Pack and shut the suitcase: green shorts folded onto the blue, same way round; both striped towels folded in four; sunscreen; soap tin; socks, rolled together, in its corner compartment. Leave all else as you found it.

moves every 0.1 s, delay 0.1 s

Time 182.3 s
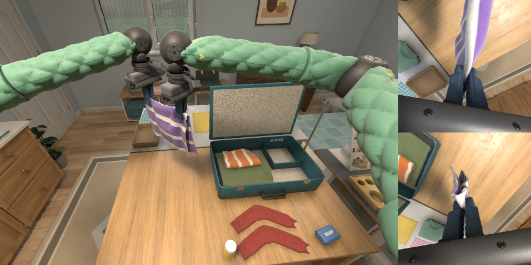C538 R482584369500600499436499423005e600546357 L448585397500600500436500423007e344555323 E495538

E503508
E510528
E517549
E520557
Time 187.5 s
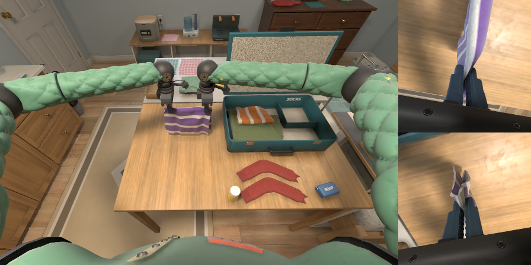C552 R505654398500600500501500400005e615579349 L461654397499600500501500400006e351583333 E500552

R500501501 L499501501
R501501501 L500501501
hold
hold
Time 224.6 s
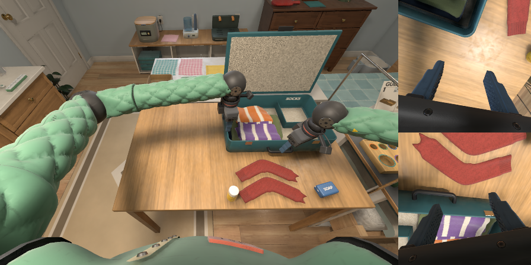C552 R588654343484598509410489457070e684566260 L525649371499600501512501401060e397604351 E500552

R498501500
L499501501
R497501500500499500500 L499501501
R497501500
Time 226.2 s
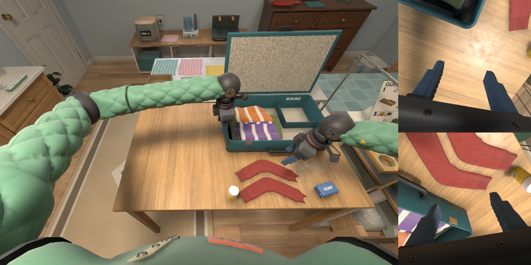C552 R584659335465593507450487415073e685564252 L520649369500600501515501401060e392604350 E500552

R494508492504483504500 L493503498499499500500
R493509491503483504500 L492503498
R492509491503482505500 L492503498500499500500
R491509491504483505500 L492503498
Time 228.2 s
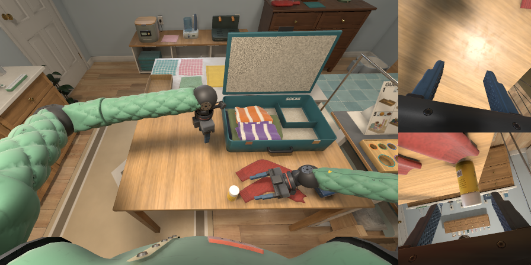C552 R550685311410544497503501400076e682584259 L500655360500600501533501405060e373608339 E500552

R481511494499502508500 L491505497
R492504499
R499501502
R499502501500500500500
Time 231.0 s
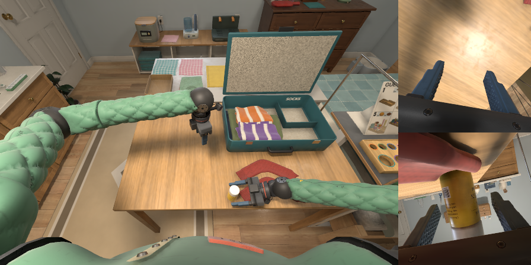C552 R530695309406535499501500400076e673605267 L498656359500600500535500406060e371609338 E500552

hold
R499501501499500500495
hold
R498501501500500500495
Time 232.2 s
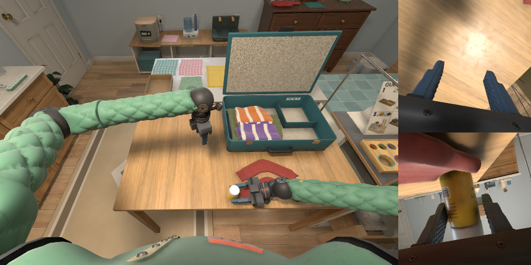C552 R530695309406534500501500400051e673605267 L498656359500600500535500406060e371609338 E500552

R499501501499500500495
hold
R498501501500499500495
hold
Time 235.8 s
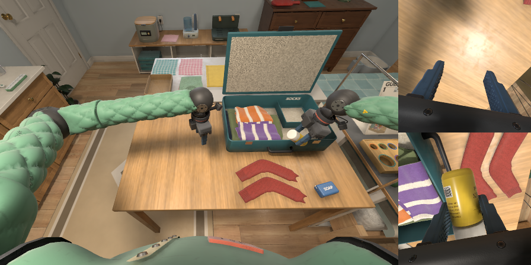C552 R601653355471596499501500400041e684559262 L497656358500600500535500406060e369609337 E500552

R536503533500500487500
R536504532500500488500
R535505532500500488500e496500514
R533505531501500488500e495499516
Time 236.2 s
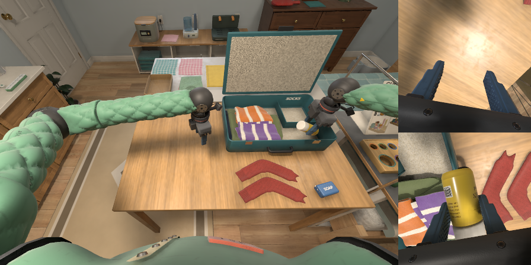C552 R617654369489599499501499400041e682559269 L497656358500600500535500406060e369609336 E500552

R530505528501500488500
R529505525500500488500
R527505523500499489500
R524506520501499489500
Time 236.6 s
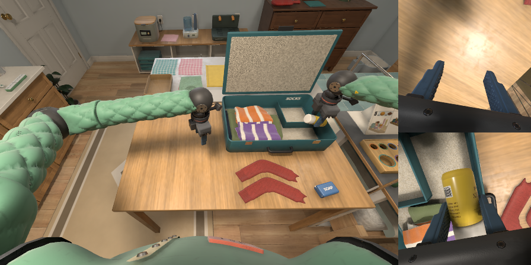C552 R631656381506600499500499400041e679559277 L497656358500600500535500406060e369609336 E500552

R520507517501500490500
R517508513500500491500
R515514511500500493500
R513521509500500495500
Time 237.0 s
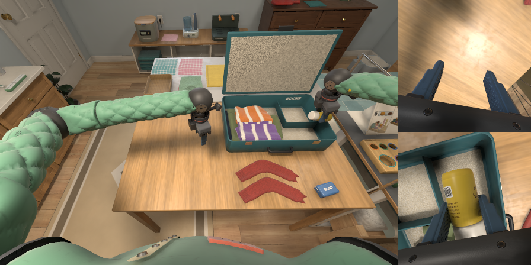C552 R641659389521598500501500400041e676560283 L496656357500600500535500406060e368609335 E500552

R511528508500499496500e495507510
R510531507501499496500
R509532506501500497500
R507529504500500497500
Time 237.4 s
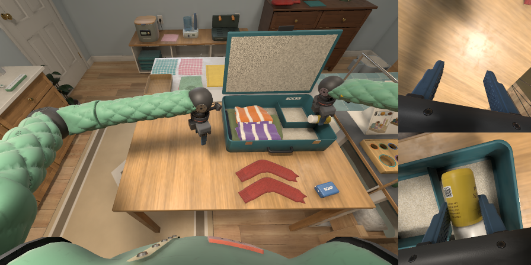C552 R647670393527596500501500400041e674563289 L497656357500600500535500406060e368609336 E500552

R503517502
hold
hold
hold
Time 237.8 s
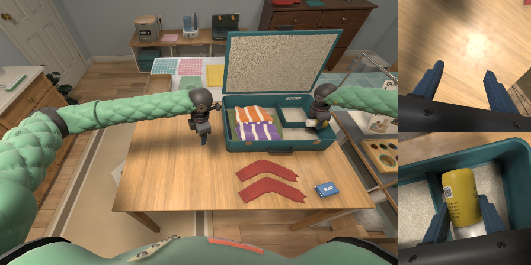C552 R649679394530596500501499400041e671566291 L496656357500600500535500406060e368609335 E500552

hold
hold
R498498498
R498498497
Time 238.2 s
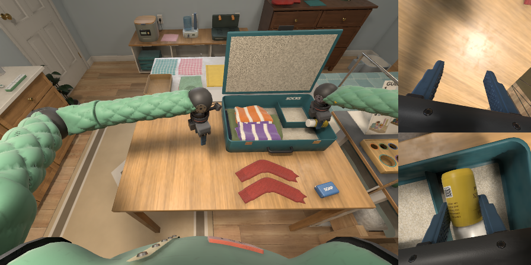C552 R649678394530596500501500400041e672566291 L496656357500600500535500406060e368609335 E500552

hold
hold
hold
hold
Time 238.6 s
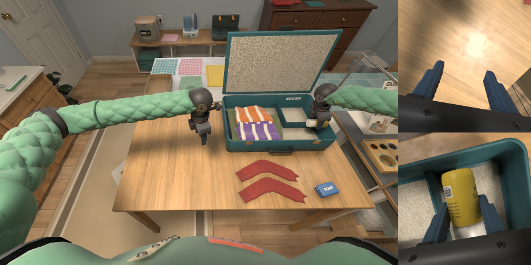C552 R650678394530596500501500400041e672566291 L497656357500600500535500406060e369609336 E500552

R498503499
R498507499
R499510499
R499512499
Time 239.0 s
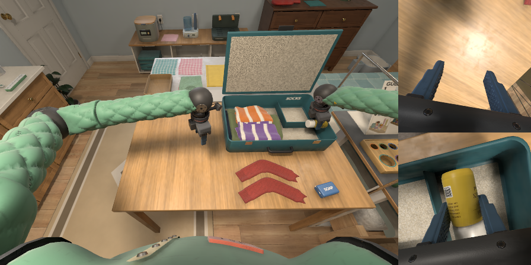C552 R649680394529596500501499400041e672566291 L497656357500600500535500406060e368609335 E500552

R499515498
R499517498
R499518499
R499518499
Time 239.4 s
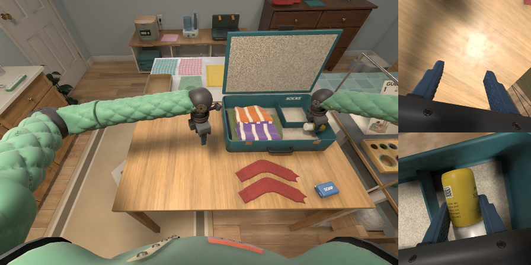C552 R649686394530596500501499400041e670569293 L496656357500600500535500406060e368609335 E500552

R499519499
R499518499
R499516499
R499514499e496507504
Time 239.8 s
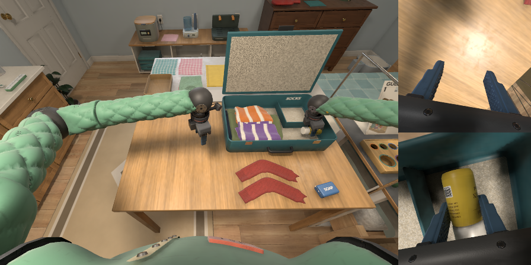C552 R650694394530596500501499400041e669573295 L497656357500600500535500406060e368609335 E500552

R498511499e496506505
R498508499
hold
hold
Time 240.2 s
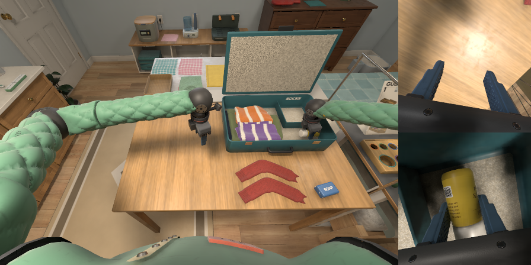C552 R649700394530596500501499400041e667574297 L496656357500600500535500406060e368609335 E500552

hold
hold
hold
hold
R499501499
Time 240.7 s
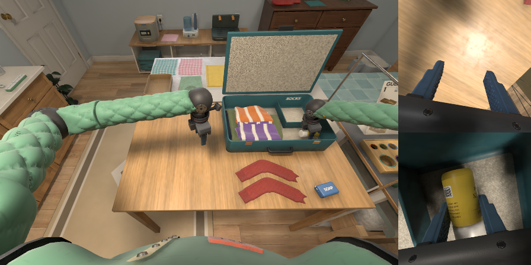C552 R650700394530596500501500400041e667574297 L496656357500600500535500406060e368609335 E500552

R500501499
hold
hold
hold
R498501499500500498500
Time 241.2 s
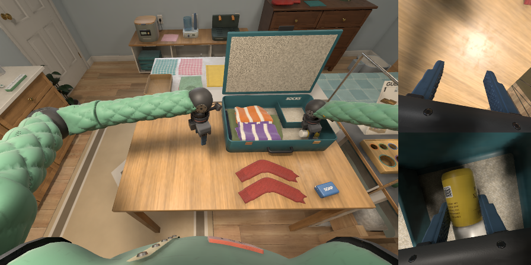C552 R650701394530596500501500400041e667575297 L497656357500600500535500406060e368609335 E500552

R498501499500500496500
R498501499
R499500499
hold
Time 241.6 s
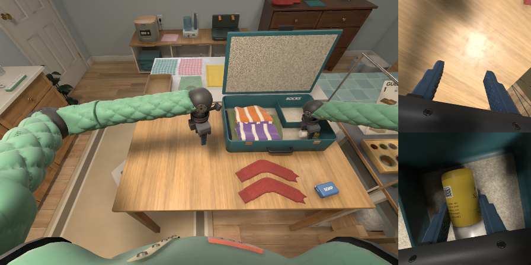C552 R650701394533595500501500400041e666575298 L496656357500600500535500406060e368609335 E500552

hold
R499500499500500500515
hold
hold
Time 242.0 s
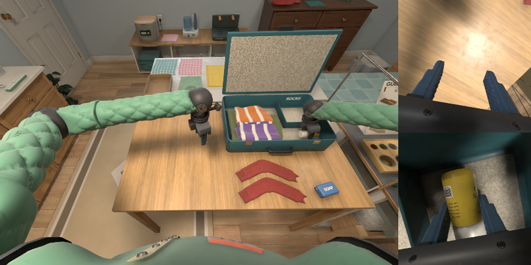C552 R650701394533595500501500400052e666575299 L496656357500600500535500406060e368609335 E500552

hold
hold
hold
R497488499500500501500
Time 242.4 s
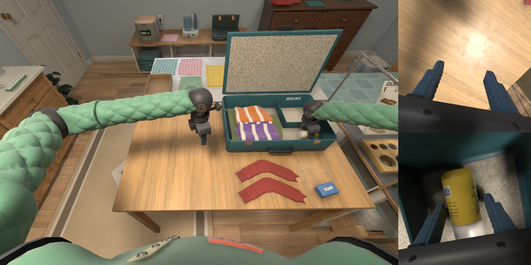C552 R650701394533595500501500400056e666575299 L497656357500600500535500406060e368609335 E500552

R495476499500500503500
R494469499500500504500
R492468498500500504505
R492465497500500505500
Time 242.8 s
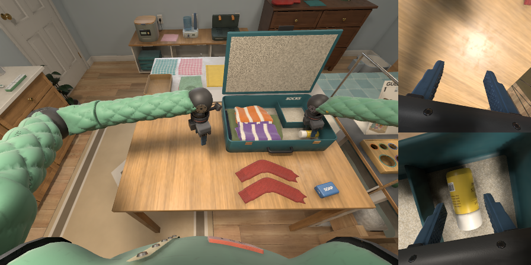C552 R648691394529596500501500400056e669572295 L496656357500600500535500406060e368609335 E500552

R492464495500500506509
R492460490500500506500
R492459484500500507504e514485473
R493464478500501508500
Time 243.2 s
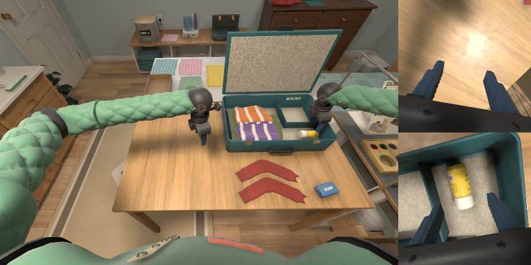C552 R645674391520598501501500400069e674566287 L496656357500600500535500406060e368609335 E500552

R493473474499500508504
R494485470499498506500
R495496467499496505503
R495501461499496504500
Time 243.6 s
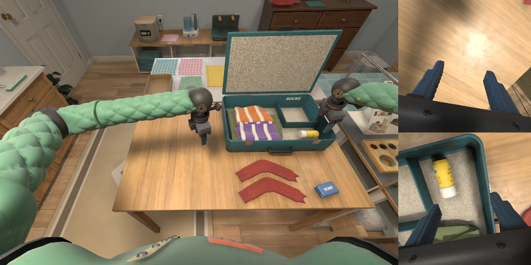C552 R643664380510599501503500400076e680561275 L497656358500600500535500406060e368609336 E500552

R496502457499496503503
R497502453499495503500
R496502450499495503503
R496502450500495503500
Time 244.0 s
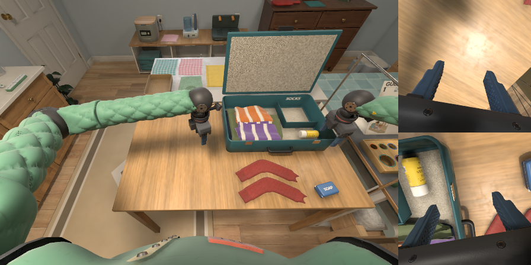C552 R642665360505600500510500401082e684559259 L497656358500600500535500406060e369609336 E500552

R497502453500495503503
R497502456499495503500
R497504461499496502500
R498510467499497501500
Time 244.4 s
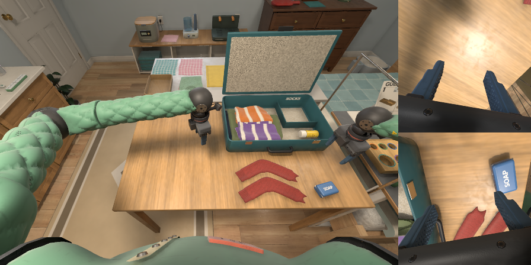C552 R642665341501600501518500402085e687556241 L497656358500600500535500406060e369609337 E500552

R499517470499497501500
R499524473499497501500
R499527476499497500500
R499530478499497500500
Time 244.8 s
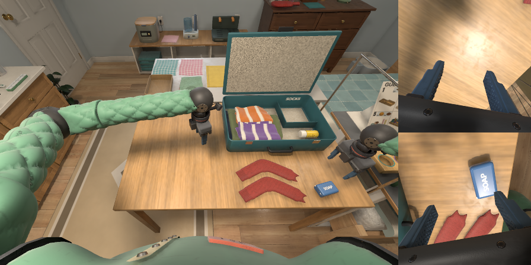C552 R643673328501600500522500402085e689554233 L498656359500600500535500406060e370609338 E500552

R499530480500497500500
R498530482500498500500
R498526484500498500500
R498515491
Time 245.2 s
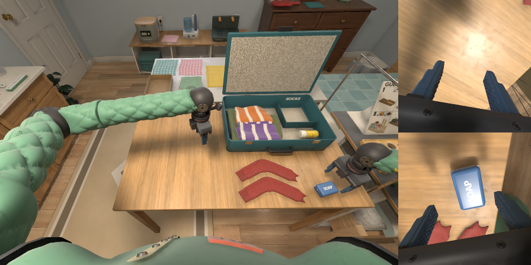C552 R642686319501600500526500403085e688555232 L497656359500600500535500406060e370609338 E500552

hold
hold
hold
hold
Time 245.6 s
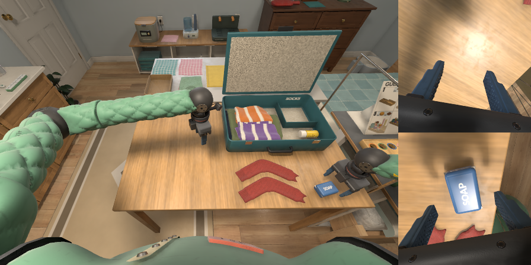C552 R642688317501600500527500404085e688555232 L497656358500600500535500406060e369609337 E500552

hold
R499502502
R499503503
R499503503
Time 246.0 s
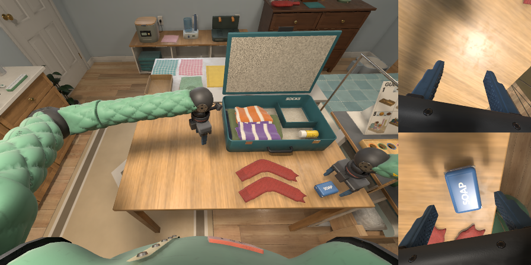C552 R643688318501600500527500404085e688555233 L497656359500600500535500406060e370609338 E500552

hold
hold
hold
R498506500
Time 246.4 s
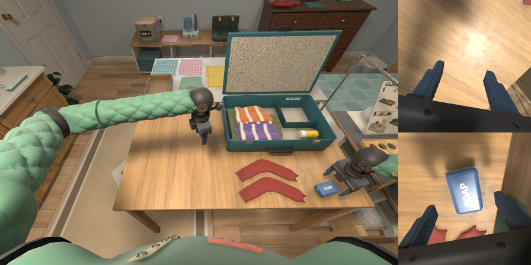C552 R642688318501600500527500404085e688555233 L497656359500600500535500406060e370609338 E500552

R498512500500500500497
R498516500
R499519500499501500500
R499521500
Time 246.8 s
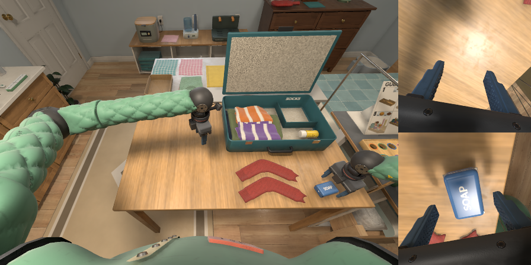C552 R642694317500600500526500404082e688556235 L497656358500600500535500406060e370609338 E500552

R498521500500501500500
R499518500
R498515500
R499508500500500500497
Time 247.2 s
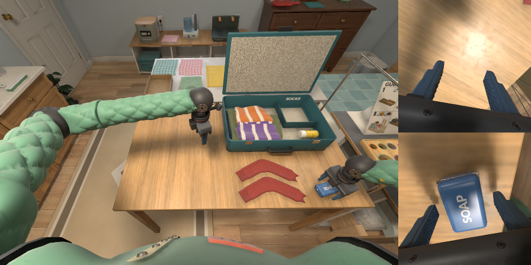C552 R642702317500600500525500403082e688559240 L497656359500600500535500406060e370609338 E500552

hold
hold
hold
R498501501
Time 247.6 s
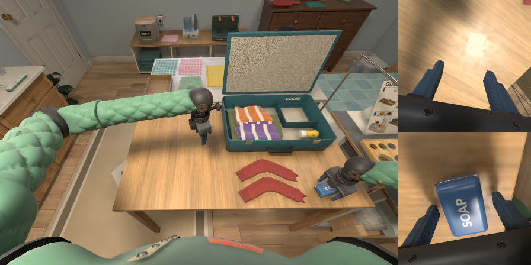C552 R642703317500600500525500403079e687560241 L497656358500600500535500406060e369609337 E500552

R498501501
hold
hold
hold
